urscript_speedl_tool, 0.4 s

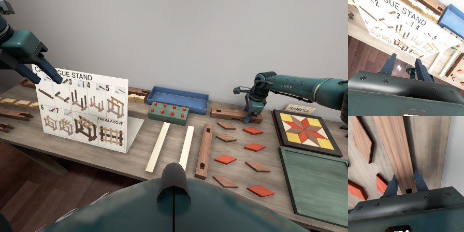R 354 527 474, 0 100 1, 18 -1 98, 40. L -347 221 336, 0 96 26, 100 0 0, 51. Base. Head 0 48. Camera 1350, 0 74 67, 100 0 0

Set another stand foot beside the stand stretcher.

speedl(in_tool([-0.003, -0.015, -0.109, 0.00, 0.00, 0.00]), a=5) # right
rq_move(187) # right
speedl(in_tool([-0.030, 0.154, 0.051, -0.04, 0.02, 0.09]), a=5) # left
rq_move(137) # left
set_base([0.000, 0.000, 0.000])
set_head([0.00, 0.00])
